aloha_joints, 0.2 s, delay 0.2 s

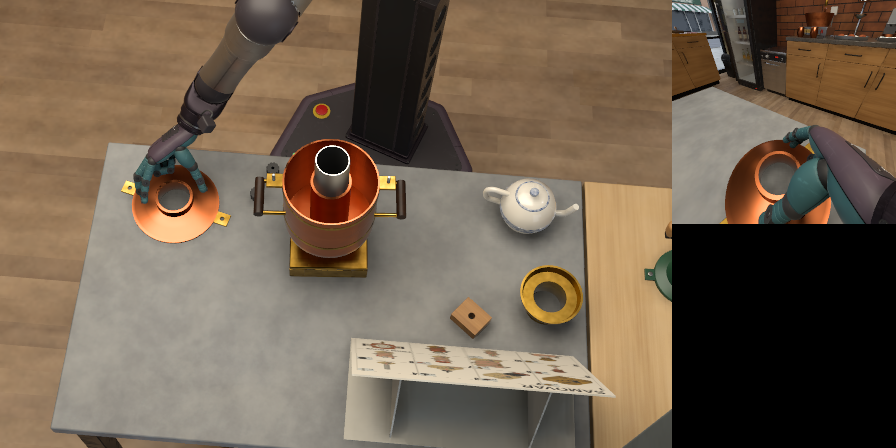R joints 12 104 -24 77 -9 -51 79, 543 -217 822, 46 34 -82, 60 -80 0, 96, tips 15 -11 123, 24 105 124, 6 105 125, -10 41 66, -22 39 59. Torso joints 974. Base. Camera 1236 417 2571, -40 -16 -90, -44 90 3
[0.205, 1.811, -0.412, 1.341, -0.166, -0.891, 1.383, 1.00, 0.015, -0.011, 0.123, 0.024, 0.105, 0.124, 0.006, 0.105, 0.125, -0.010, 0.041, 0.066, -0.022, 0.039, 0.059, 0.974, 0.000, 0.000, 0.000]

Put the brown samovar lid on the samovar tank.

[0.206, 1.838, -0.405, 1.303, -0.148, -0.875, 1.370, 1.00, 0.015, -0.011, 0.123, 0.024, 0.105, 0.124, 0.006, 0.105, 0.125, -0.010, 0.041, 0.065, -0.021, 0.039, 0.059, 0.974, 0.000, 0.000, 0.000]
